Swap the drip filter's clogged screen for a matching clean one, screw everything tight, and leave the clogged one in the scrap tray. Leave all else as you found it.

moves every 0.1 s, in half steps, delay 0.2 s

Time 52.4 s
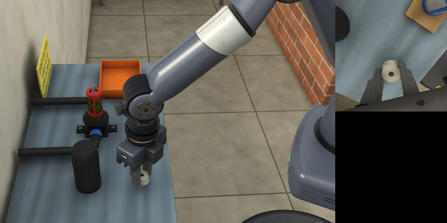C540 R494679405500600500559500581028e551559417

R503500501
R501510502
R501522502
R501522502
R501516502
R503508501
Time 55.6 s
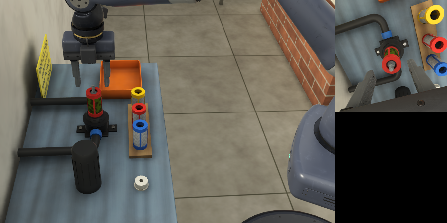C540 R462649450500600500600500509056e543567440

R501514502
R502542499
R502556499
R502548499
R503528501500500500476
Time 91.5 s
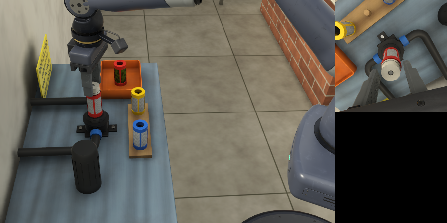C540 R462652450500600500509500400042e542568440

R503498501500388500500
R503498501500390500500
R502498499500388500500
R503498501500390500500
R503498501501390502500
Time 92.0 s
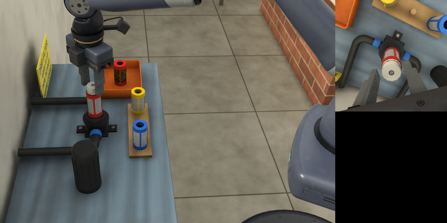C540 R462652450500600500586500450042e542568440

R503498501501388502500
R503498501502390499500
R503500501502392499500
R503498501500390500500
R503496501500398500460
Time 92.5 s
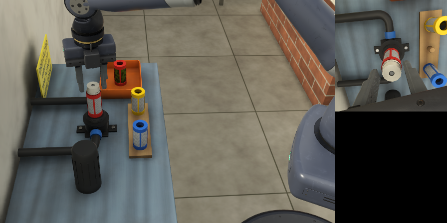C540 R462652450500600500587500549042e542568440

R503498501500436500460
R502500499500484500460
R503498501501542502467
R502498499501588502500
R502498499498606501500
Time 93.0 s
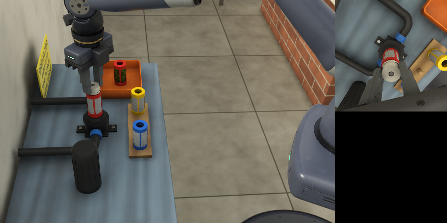C540 R462652450500600500572500570028e542568440

R502498499498610501500
R502498499498612501500
R500498500499610503500
R500498500499610503500
R500498500499608503500
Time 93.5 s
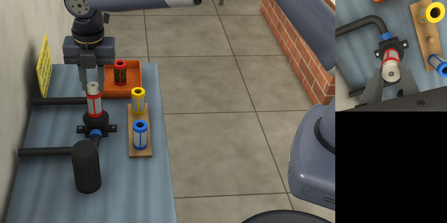C540 R462652450501600500596499473028e542568440

R499498498499610503500
R499498498499612503500
R499498498499608503500
R498498501499608503500
R498498501499610503500
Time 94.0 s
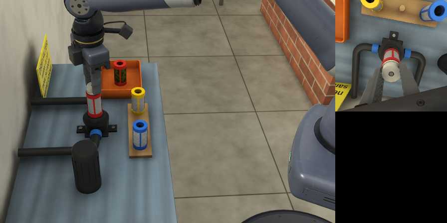C540 R462652450501600500536500407028e542568440

R498498501501610502500
R498498501501612502500
R498498501502610504500
R498498501502608504500
R498498501501606502500
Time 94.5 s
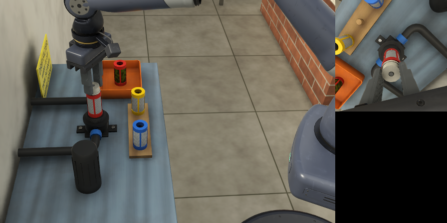C540 R462652450500600500430500429028e542568440

R499498503501594502500
R499498503501576502500
R499498503501566502500
R499498503501566502500
R501498502499568503500
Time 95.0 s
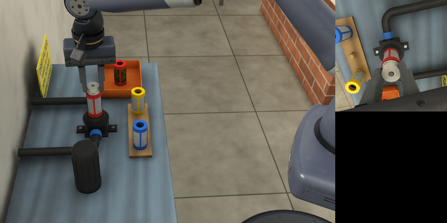C540 R462652450500600500400500492028e542568440

R500498500499564503500
R500498500500540500500
R500498500500518500500
hold
hold
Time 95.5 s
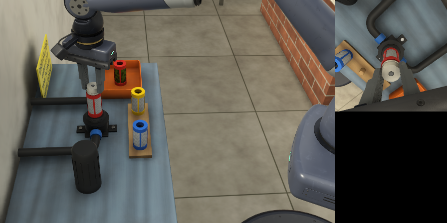C540 R462652450501600500406501533029e542568440

R501498502499502503523
R500494500499500503540
R501474497501488502540
R503456488500468500540
R506464456500434500533
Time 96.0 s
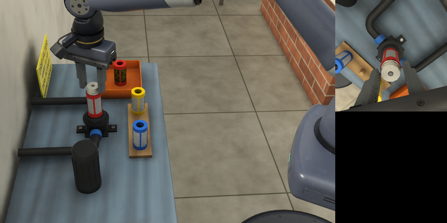C540 R462649449500600500404500527052e543567440

R507484422500404500500
R508496406502390499500
R507500407500388500500
R507502409500390500500
R507502407500388500500
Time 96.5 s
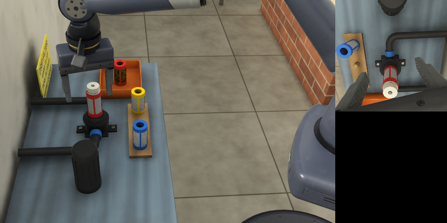C540 R463646427500600500421500439080e545564430

R507504407500388500500
R508508415500390500500
R506516440500408500500
R504522465500428500500
R502516486500460500500
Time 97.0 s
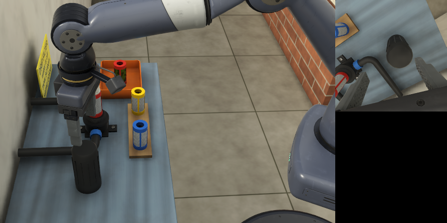C540 R464649406500600500506500400080e544566420

hold
hold
hold
R501528502
R501560502
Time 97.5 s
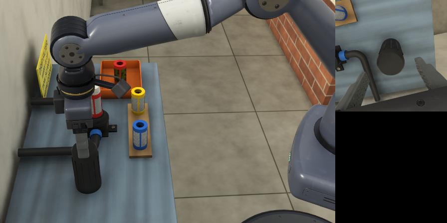C540 R464651405500600500517500402080e544567419

R501576502
R501572502
R503556501
R503534501500500500460
R503514501498498501460
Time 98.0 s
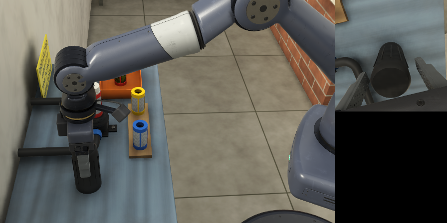C540 R463668405500600500517500401080e539573418

R503502501498498501460
R503498501500500500460
R503498501500500500460
R503498501500500500490
R503498501500500500490
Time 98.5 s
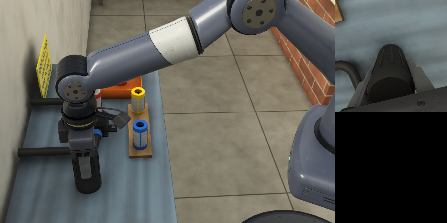C540 R463670405500600500518500402054e539574418

R503498501500500500490
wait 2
R501472508
R502446519500494500500
R500426539501454502500
R501424556501412502500
R500420564502394499500
